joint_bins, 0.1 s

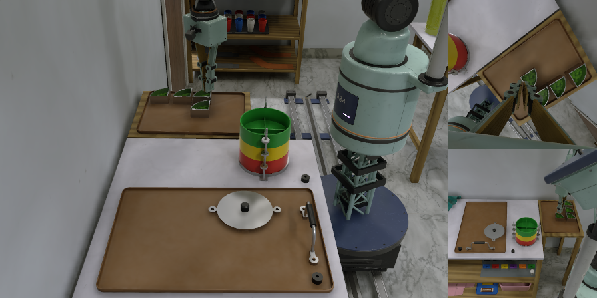R joints 15 34 126 2 21 -40, 607 -154 128, -1 2 -100, 39 -92 -2, 4. Torso joints 149. Base. Camera 1088 1148 867, -31 -75 -59, -92 38 0

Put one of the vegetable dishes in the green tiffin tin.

129 131 126 127 127 131 10 128 128 128 128
